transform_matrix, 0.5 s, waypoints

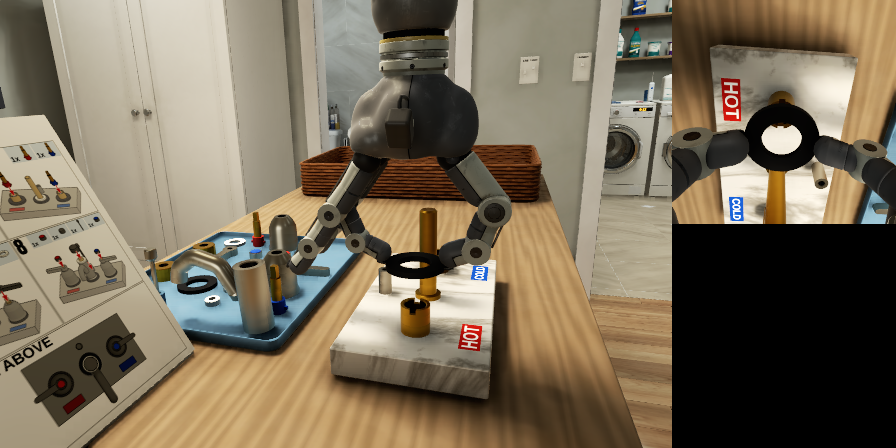R 454 114 951, 1 -1 -100, 99 12 1, 46, tips 0 -37 159, 30 110 169, 0 32 161, -30 110 169. Base. Camera 327 537 1117, 43 -86 -28, -90 -43 -5
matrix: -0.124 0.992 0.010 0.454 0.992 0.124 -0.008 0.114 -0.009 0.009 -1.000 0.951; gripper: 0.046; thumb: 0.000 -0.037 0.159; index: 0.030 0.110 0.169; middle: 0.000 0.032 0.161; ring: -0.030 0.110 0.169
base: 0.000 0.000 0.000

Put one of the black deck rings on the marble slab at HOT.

matrix: -0.126 0.992 0.012 0.452 0.992 0.126 -0.003 0.116 -0.005 0.012 -1.000 0.934; gripper: 0.031; thumb: 0.000 -0.033 0.158; index: 0.030 0.111 0.168; middle: 0.000 0.027 0.158; ring: -0.030 0.111 0.169
base: -0.001 0.000 0.000
